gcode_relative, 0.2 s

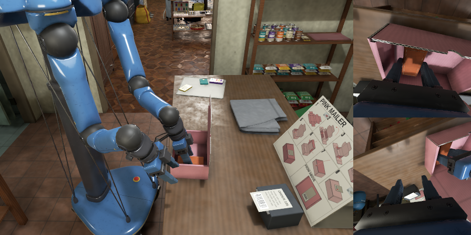R 488 -351 945, 49 28 -82, -14 96 24, 50. L 509 -175 852, 34 5 -94, -15 99 0, 49. Base. Camera 648 -916 1571, -20 80 -56, 97 23 -2

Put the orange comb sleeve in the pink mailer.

T2 G91 G1 X0.4 Y-1.2 Z-14.8 A0.0 B0.0 C0.0 S47.6
